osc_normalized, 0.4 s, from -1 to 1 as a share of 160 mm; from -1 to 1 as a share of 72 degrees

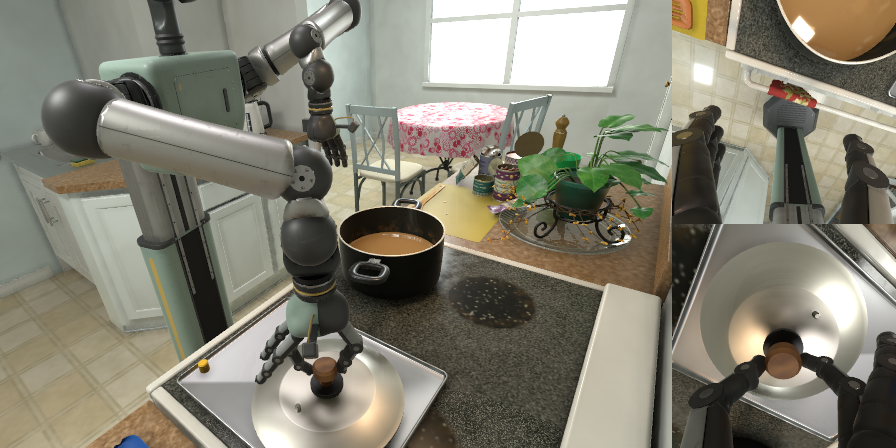R 622 -386 78, 1 0 -100, -90 -43 -1, 32, tips 0 -27 144, 23 96 135, 0 23 146, -23 97 134. L 400 94 220, 0 0 -100, 0 -100 0, 126, tips 0 76 145, 23 -74 147, 0 -74 147, -23 -74 147. Base. Camera 850 -762 550, -40 80 -45, 91 42 -6

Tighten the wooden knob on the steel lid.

[-0.003, 0.007, 0.003, 0.001, 0.002, -0.589, 0.72, 0.000, 0.000, 0.000, 0.000, -0.029, 0.022, 0.000, 0.000, 0.000, 0.000, -0.051, 0.030, 0.000, 0.000, 0.000, 0.000, 0.000, 0.000, -1.00, 0.000, 0.000, 0.000, 0.000, 0.000, 0.000, 0.000, 0.000, 0.000, 0.000, 0.000, 0.000, 0.000, 0.000, 0.000]
